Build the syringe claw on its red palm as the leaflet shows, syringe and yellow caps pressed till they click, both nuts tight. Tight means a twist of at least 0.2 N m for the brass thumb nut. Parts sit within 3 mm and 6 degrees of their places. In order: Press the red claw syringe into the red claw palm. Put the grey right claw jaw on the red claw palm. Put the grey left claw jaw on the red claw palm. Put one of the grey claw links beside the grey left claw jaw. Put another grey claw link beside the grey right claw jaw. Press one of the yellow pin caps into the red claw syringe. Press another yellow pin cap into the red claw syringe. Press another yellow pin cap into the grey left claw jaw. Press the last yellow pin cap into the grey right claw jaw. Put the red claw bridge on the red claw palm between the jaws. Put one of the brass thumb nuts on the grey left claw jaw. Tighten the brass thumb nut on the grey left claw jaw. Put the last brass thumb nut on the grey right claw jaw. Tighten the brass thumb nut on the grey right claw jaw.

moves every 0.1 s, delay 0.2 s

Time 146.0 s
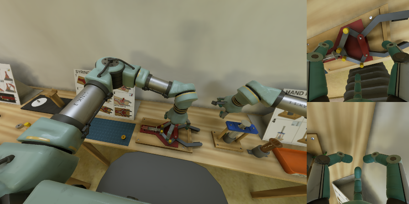C545 R600620347515589542554457572029t500478633i519511632m481511633e631557265 L522626320497600503600503506124t500568647i561465647m439464647e455551329

L477500498504480496500t500495500i490506500m510506500
L477500497504480496500t500494500i489506500m511506500
L477500497504480496500t500493500i490506500m510506500
L477500497503480496500t500492500i490506500m510506500
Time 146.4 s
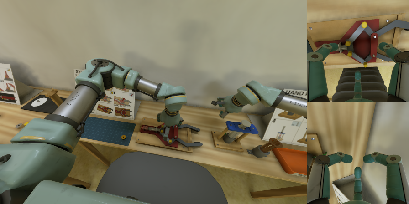C545 R600620347515589542554457572029t500478633i519511632m481511633e632557265 L514627320500600508595497533103t500563647i550471647m450471647e446553329

L477500498503480495500t500492500i490506500m510506500e474514499
L477500498503480495500t500492500i490506500m510506500e473514499
L477501497503480495500t500492500i489506500m510506500e473511498
L477499498503480494500t500490500i489506500m510506500
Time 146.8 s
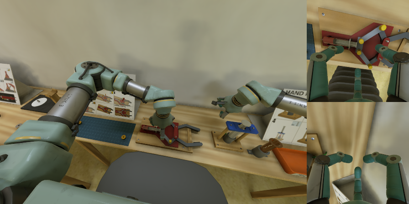C545 R600619347515589542554457572029t500478633i519511632m481511633e632557265 L506627319503599513582490556078t500553647i538478647m462478647e436557329

L477500497503480494500t500488500i489506500m510506500
L477500497502480494500t500488500i495503500m504503500
L477500497502480494500t500488500i495503500m505503500
L477500498502480494500t500488500
